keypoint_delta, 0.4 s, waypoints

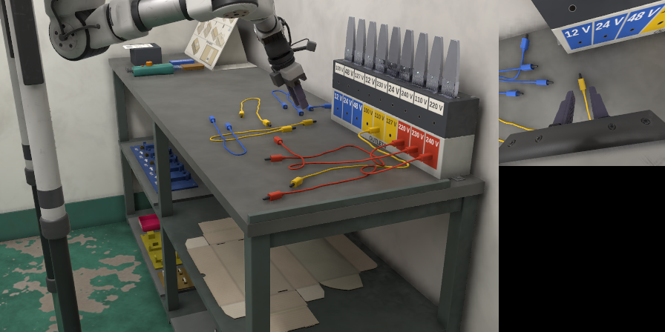R 135 422 1568, 39 91 16, 37 0 -93, 28. Base. Camera 489, 0 36 93, 100 1 0

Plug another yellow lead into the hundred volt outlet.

R518555507501498501502498501 B500500500
